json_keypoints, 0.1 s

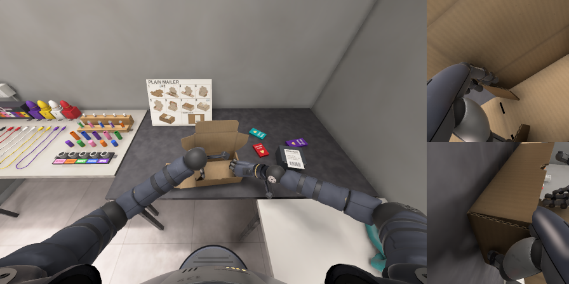R 531 -125 29, 76 10 -64, -15 99 -2, 4, tips 16 39 122, 19 58 125, 3 58 124, -13 57 120, -27 55 108. L 497 55 103, 1 0 -100, -99 -14 0, 96, tips 17 14 121, 21 -102 125, 6 -108 124, -12 -104 121, -28 -101 104. Base. Head 0 48. Camera 126 0 671, 67 0 -74, 0 -100 0
{"right": {"points": [440.5, -137.4, 106.3, 533.2, -136.8, 29.2, 529.7, -113.4, 28.8], "thumb": [16.0, 39.1, 121.8], "index": [19.2, 57.9, 124.6], "middle": [3.4, 57.6, 123.8], "ring": [-12.6, 56.9, 120.4], "little": [-27.4, 55.2, 108.4]}, "left": {"points": [496.5, 55.5, 223.1, 439.8, 46.8, 102.9, 554.6, 63.4, 103.4], "thumb": [17.4, 13.7, 121.1], "index": [21.1, -102.3, 125.0], "middle": [6.2, -108.2, 124.3], "ring": [-12.4, -103.5, 121.4], "little": [-28.2, -101.5, 103.7]}, "base": [0.0, 0.0, 0.000], "head": [-0.001, 0.837]}

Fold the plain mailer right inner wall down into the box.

{"right": {"points": [438.9, -140.9, 90.9, 534.6, -138.9, 17.9, 531.7, -119.1, 17.3], "thumb": [19.3, 64.9, 108.8], "index": [19.6, 41.0, 117.6], "middle": [4.0, 51.5, 120.9], "ring": [-12.4, 55.5, 119.9], "little": [-27.4, 55.0, 108.3]}, "left": {"points": [483.2, 71.3, 240.0, 425.8, 62.9, 120.1, 540.6, 79.4, 120.0], "thumb": [16.4, 10.7, 123.1], "index": [21.0, -102.4, 124.9], "middle": [4.2, -105.2, 124.3], "ring": [-12.3, -103.4, 121.1], "little": [-28.1, -102.3, 103.3]}}
